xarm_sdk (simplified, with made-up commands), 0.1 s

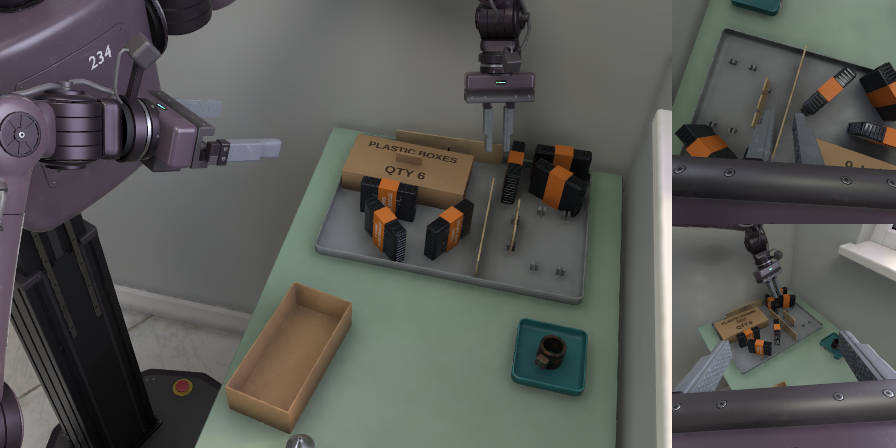R 328 65 478, 29 86 -42, 96 -26 13, 110. L 460 546 188, 31 -38 -87, -84 -54 -6, 18. Base. Camera 832 -454 1052, -40 57 -72, 82 58 0
right.set_servo_cartesian([327.5, 65.1, 477.8, 162.9, -63.8, 90.5])
right.set_gripper_position(850)
left.set_servo_cartesian([459.9, 546.4, 187.6, -175.9, -29.2, -59.5])
left.set_gripper_position(143)
base.move(0.0, 0.0, 0.0)

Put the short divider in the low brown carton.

right.set_servo_cartesian([327.7, 64.9, 477.8, 163.0, -63.8, 90.4])
left.set_servo_cartesian([488.7, 556.2, 149.5, -177.8, -24.9, -65.2])
base.move(0.1, 0.0, 0.0)
